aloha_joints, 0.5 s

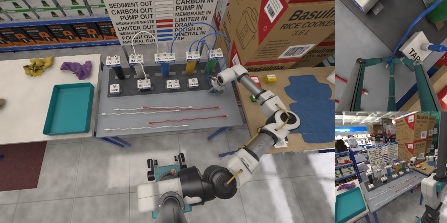R joints 104 67 -107 83 -97 70 -83, 630 -462 775, 21 -13 -97, 18 -97 17, 6, tips 0 -13 199, 4 6 198, -5 6 197. Torso joints 243. Base. Camera 154 -19 1740, 35 -5 -93, -16 -99 -1
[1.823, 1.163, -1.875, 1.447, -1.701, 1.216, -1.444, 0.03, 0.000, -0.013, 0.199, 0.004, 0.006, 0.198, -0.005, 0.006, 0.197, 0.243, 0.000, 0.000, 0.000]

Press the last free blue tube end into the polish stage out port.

[1.825, 1.188, -1.875, 1.459, -1.638, 1.291, -1.601, 0.00, 0.000, 0.001, 0.194, -0.006, -0.004, 0.193, 0.006, -0.003, 0.192, 0.243, 0.000, 0.000, 0.000]
